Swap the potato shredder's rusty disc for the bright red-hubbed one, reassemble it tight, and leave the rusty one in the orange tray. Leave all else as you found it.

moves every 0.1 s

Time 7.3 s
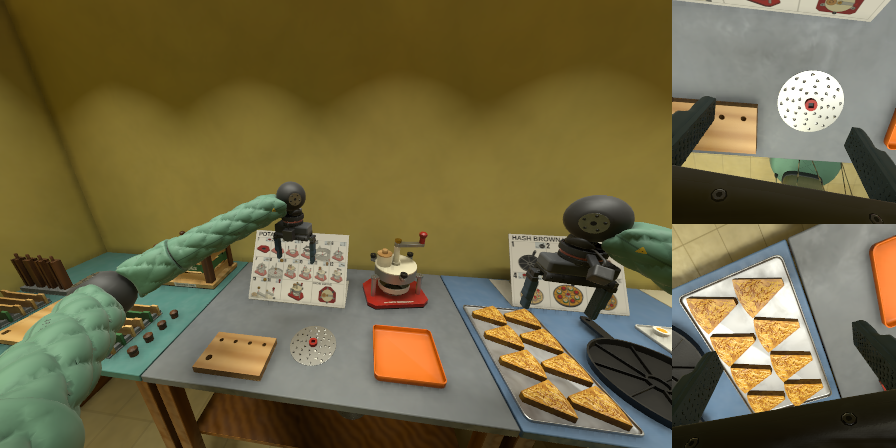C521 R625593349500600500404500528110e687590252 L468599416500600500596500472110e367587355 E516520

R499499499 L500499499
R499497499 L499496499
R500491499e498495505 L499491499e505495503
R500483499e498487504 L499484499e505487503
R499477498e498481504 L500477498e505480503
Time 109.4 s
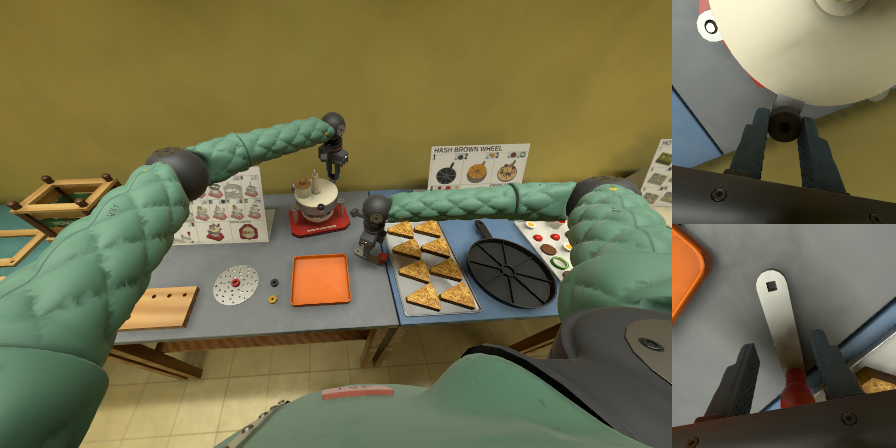C548 R533675370500600500552500585044e650586338 L499645443500600501418499557025e415574346 E486547

hold
L499488495
L497477493
L493467487499502500500
L488461480499504500500
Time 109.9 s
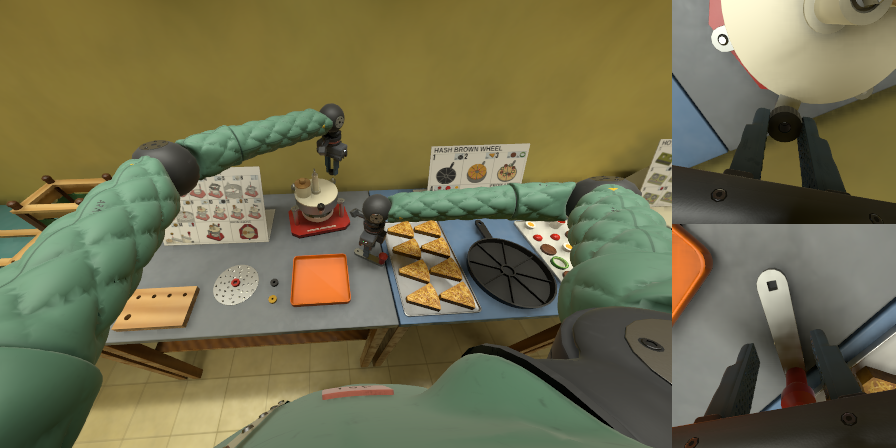C548 R533675370500600500552500585044e650586338 L498636440500600500419499558025e412570347 E486547

L484456476500505500500
L482453473500505500500
L481453470499506500500
L480457467499507500500
L476472461499507500500
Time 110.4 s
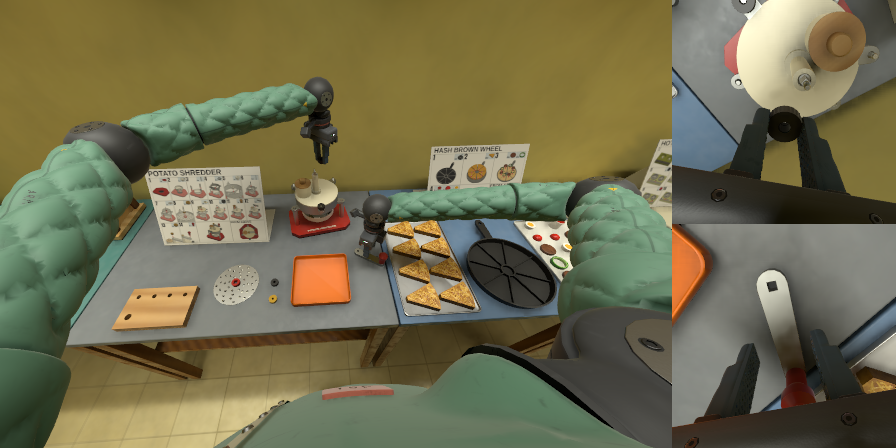C548 R533675370500600500552500585044e650587339 L488613425500600501426499567025e393558342 E486547

L472490456499508500500
L472513457499508500500
L474530460499507500500
L476539462499506500500
L478539465499506500500
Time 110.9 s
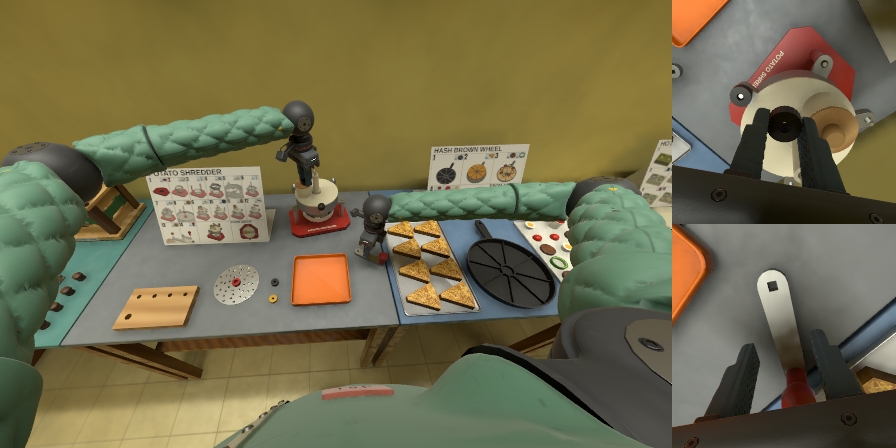C548 R533675371500600500552500585044e651587339 L475625404500600500435500576025e373563332 E486547

L478540464500506500500
L479539464500506500500
L478540464500506500500
L477539465500506500500
L477539465500505499500
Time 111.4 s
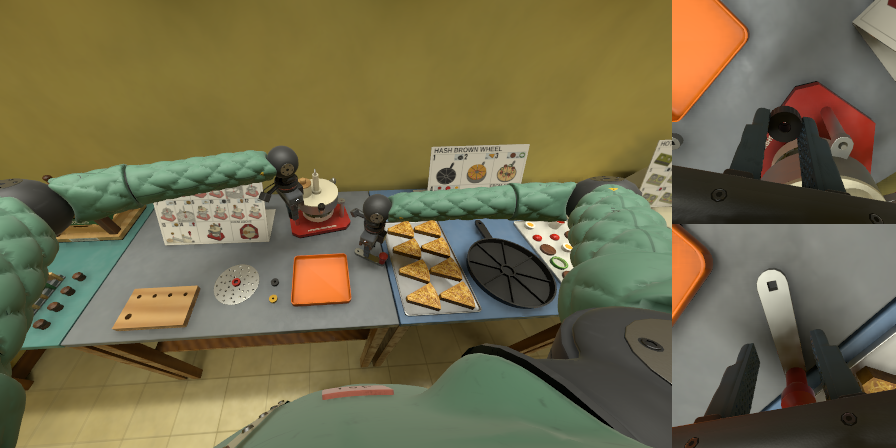C548 R533675371500600500552500585044e651587339 L463647385500600501444499583025e358574321 E486547

L478539464499505500500
L478538465499506500500
L478539465500506500500
L478540464500506500500e482517477
L479538466500505500500e484514479
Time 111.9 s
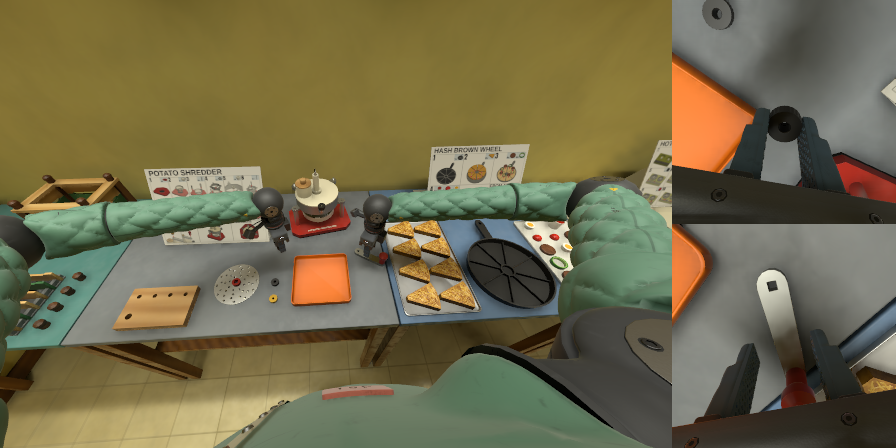C548 R533675371500600500552500585044e651587339 L452669367500600500453500588025e346584307 E486547

L481535470500505500500
L485531476500504500500
L491525485
L497520494
L499513498
